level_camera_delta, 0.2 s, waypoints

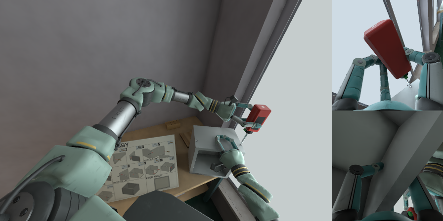R 269 449 371, -12 -1 99, 0 -100 -1, 7, tips 0 -17 144, 4 8 145, -5 8 143. L 366 300 342, 87 8 -48, -47 -7 -88, 29, tips 0 38 145, 4 -14 140, -5 -15 139. Base. Head 28 36. Camera 1505, 0 59 81, 100 0 0

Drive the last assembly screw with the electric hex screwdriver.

R500503500498499500542t500534475i462473452m535475458 L495457504501504498499t500453474i469529462m529529464 B500500500
